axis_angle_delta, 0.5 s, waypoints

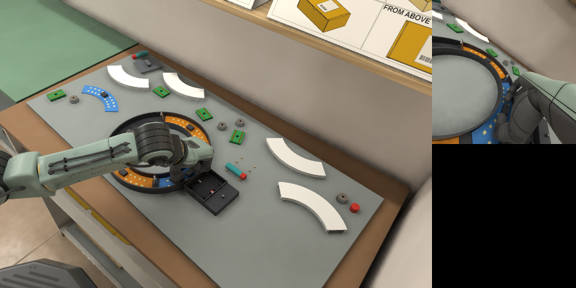R 392 -492 780, 2 3 -100, 87 -49 0, 19, tips 23 29 129, 23 81 130, 8 53 80, -14 50 71. Base. Camera -176 -660 1510, 68 12 -72, 22 -97 5

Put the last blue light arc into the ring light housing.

position: 0.2 0.4 2.4; rotation: 0.02 0.01 -1.00 1.0; gripper: 1.7; thumb: 0.0 0.1 0.0; index: 0.0 0.0 0.0; middle: 0.0 -0.1 0.9; ring: 0.0 -0.2 0.9
base: 0.0 0.0 0.0
